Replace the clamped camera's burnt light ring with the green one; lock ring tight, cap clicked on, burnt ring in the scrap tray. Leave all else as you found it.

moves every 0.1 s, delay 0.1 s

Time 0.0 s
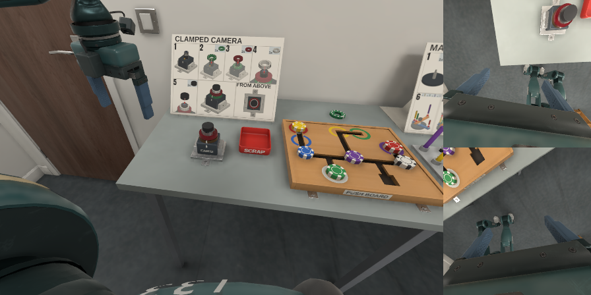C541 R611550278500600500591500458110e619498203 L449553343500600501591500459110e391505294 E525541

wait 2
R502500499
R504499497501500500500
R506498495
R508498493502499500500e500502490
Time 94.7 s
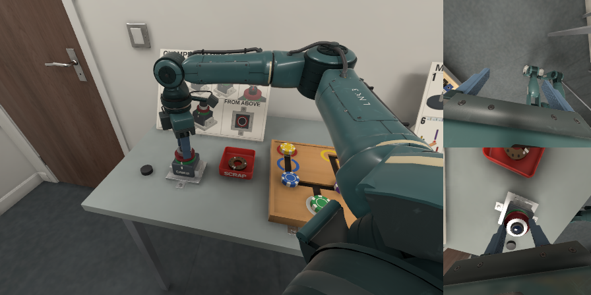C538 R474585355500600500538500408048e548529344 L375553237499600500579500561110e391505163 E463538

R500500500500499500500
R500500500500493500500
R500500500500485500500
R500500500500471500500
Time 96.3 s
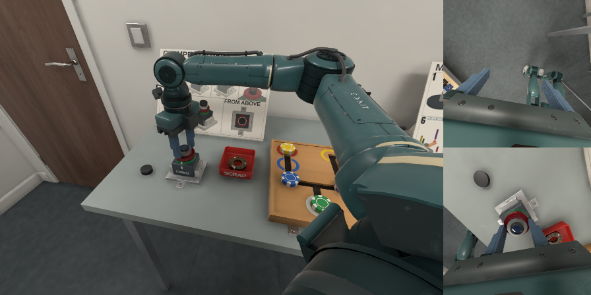C538 R474585355500600500543500590047e548532344 L375553237499600500579500561110e391505163 E463538

R500501500500446499500e500500500
R500500500500446500500
R500499500500446500500
R500500500500446500500
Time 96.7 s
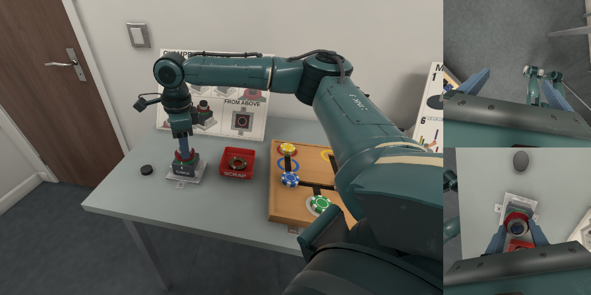C538 R474585355500600500462500593047e548533344 L375553237499600500579500561110e391505163 E463538

R500500500500445500500e500500500
R500501500500446500500
R500500500500445500500
R500500500500446500500e500500500
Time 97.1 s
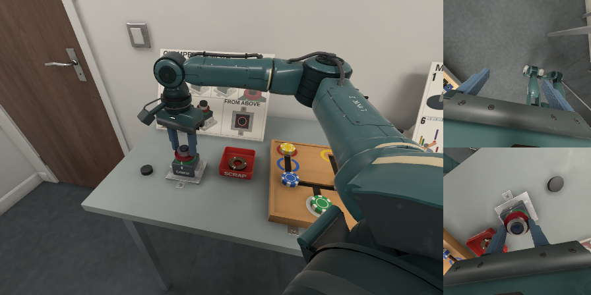C538 R474585355500600500406500535047e548534344 L375553237499600500579500561110e391505163 E463538

R500500500500447500500
R500500500500465500500
R500500500500486500500
hold
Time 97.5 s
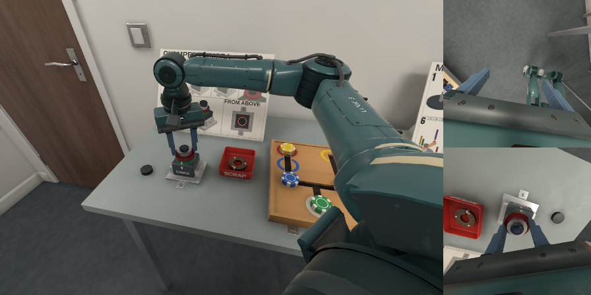C538 R474585355500600500405500469047e548534344 L375553237499600500579500561110e391505163 E463538

R500500500500500500480
hold
hold
hold
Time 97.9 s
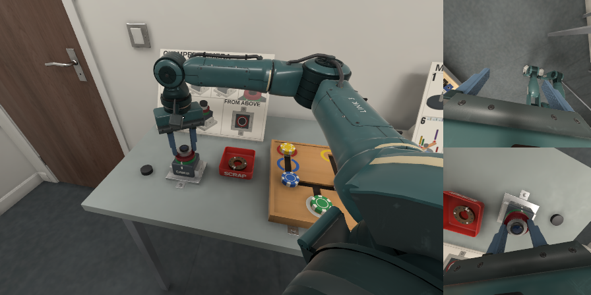C538 R474585355500600500407500463040e548534344 L375553237499600500579500561110e391505163 E463538

hold
R500501500500506500500
R500501500500515500500
R500501500500530500500
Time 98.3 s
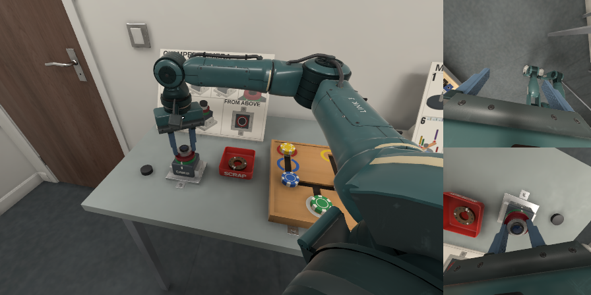C538 R474585355500600500406500467039e548534344 L375553237499600500579500561110e391505163 E463538

R500501500500545500500e499498500
R500501500500552500500
R500501500500554500500
R500501500500554500500e499498500
